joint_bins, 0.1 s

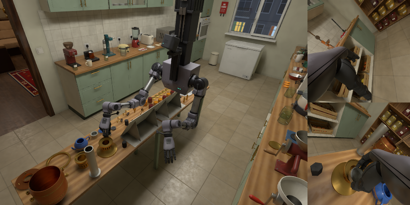R joints 43 -1 68 18 -79 -29, 685 -206 149, -1 0 -100, 86 52 0, 44, tips 15 17 124, 23 75 125, 5 76 125, -12 43 56, -28 40 51. L joints 14 5 112 153 88 -158, 540 286 137, 4 26 -97, -83 -53 -17, 96, tips 15 12 123, 26 -105 124, 5 -106 125, -16 -106 122, -40 -102 103. Torso joints 427. Base. Camera 1229 675 1117, -66 -51 -55, -63 77 4

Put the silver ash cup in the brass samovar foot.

138 126 106 126 140 127 76 128 128 128 128 128 128 128 128 128 128 128 128 128 128 128 128 128 128 128 128 128 255 128 128 128 128 128 128 128 128 128 128 128 128 128 128 128 128 128 128 128
